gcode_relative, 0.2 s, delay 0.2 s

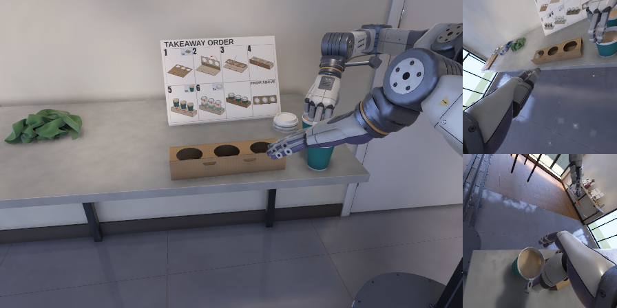R 375 -212 880, 0 0 -100, 46 89 0, 92, tips 15 -7 124, 24 100 125, 6 101 125, -10 40 66, -21 39 60. L 466 107 953, 0 0 -100, -75 66 0, 31, tips 56 -104 75, 27 -144 96, 5 -156 100, -18 -144 98, -40 -123 85. Base. Camera 640 563 1279, -2 -85 -52, -100 2 0

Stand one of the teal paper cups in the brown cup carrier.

T1 G91 G1 X0.1 Y-0.1 Z-13.5 A0.0 B0.0 C0.0 S92.7
T2 G91 G1 X0.0 Y0.0 Z0.0 A0.0 B0.0 C0.0 S30.5
